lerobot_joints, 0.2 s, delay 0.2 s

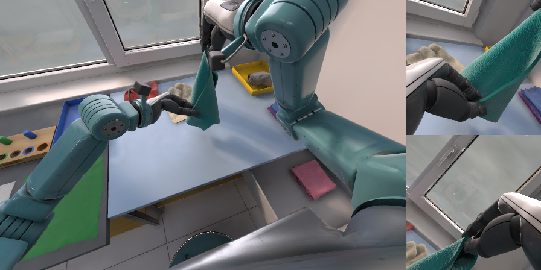R joints 70 24 -26 138 19 -110 39, 548 -164 1038, 54 5 -84, 84 6 54, 0, tips 14 37 126, 21 53 126, 3 50 126. L joints 62 18 -53 112 48 -60 89, 501 -104 893, -25 -85 -47, -96 17 21, 0, tips 16 -39 126, 22 -53 126, 4 -51 126. Torso joints 163. Base. Head -20 54. Camera 202 -25 1204, 55 -20 -81, -34 -94 0
{"right_j1.pos": 69.6, "right_j2.pos": 24.5, "right_j3.pos": -25.8, "right_j4.pos": 138.4, "right_j5.pos": 18.6, "right_j6.pos": -109.8, "right_j7.pos": 38.5, "right_grip.pos": 0, "right_thumb_x.pos": 13.6, "right_thumb_y.pos": 37.4, "right_thumb_z.pos": 125.6, "right_index_x.pos": 21.0, "right_index_y.pos": 52.5, "right_index_z.pos": 126.1, "right_middle_x.pos": 3.2, "right_middle_y.pos": 50.4, "right_middle_z.pos": 126.4, "left_j1.pos": 62.0, "left_j2.pos": 18.2, "left_j3.pos": -52.6, "left_j4.pos": 112.1, "left_j5.pos": 48.4, "left_j6.pos": -60.1, "left_j7.pos": 88.8, "left_grip.pos": 0, "left_thumb_x.pos": 15.8, "left_thumb_y.pos": -38.9, "left_thumb_z.pos": 125.6, "left_index_x.pos": 21.6, "left_index_y.pos": -52.7, "left_index_z.pos": 126.3, "left_middle_x.pos": 4.0, "left_middle_y.pos": -50.9, "left_middle_z.pos": 126.0, "t1.pos": 163.4, "forward.pos": 0.0, "left.pos": 0.0, "turn_left.pos": 0.0, "pan.pos": -20.1, "tilt.pos": 54.5}

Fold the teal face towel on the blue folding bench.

{"right_j1.pos": 71.8, "right_j2.pos": 25.3, "right_j3.pos": -25.9, "right_j4.pos": 138.8, "right_j5.pos": 25.6, "right_j6.pos": -115.1, "right_j7.pos": 42.8, "right_grip.pos": 0, "right_thumb_x.pos": 16.4, "right_thumb_y.pos": 55.6, "right_thumb_z.pos": 119.0, "right_index_x.pos": 19.9, "right_index_y.pos": 40.6, "right_index_z.pos": 121.3, "right_middle_x.pos": 4.7, "right_middle_y.pos": 44.4, "right_middle_z.pos": 122.6, "left_j1.pos": 70.1, "left_j2.pos": 22.9, "left_j3.pos": -54.7, "left_j4.pos": 120.4, "left_j5.pos": 47.3, "left_j6.pos": -73.4, "left_j7.pos": 91.0, "left_grip.pos": 0, "left_thumb_x.pos": 16.7, "left_thumb_y.pos": -57.5, "left_thumb_z.pos": 119.0, "left_index_x.pos": 20.1, "left_index_y.pos": -40.2, "left_index_z.pos": 121.5, "left_middle_x.pos": 4.6, "left_middle_y.pos": -45.7, "left_middle_z.pos": 123.2, "t1.pos": 162.4, "forward.pos": 0.0, "left.pos": 0.0, "turn_left.pos": 0.0, "pan.pos": -20.1, "tilt.pos": 54.5}
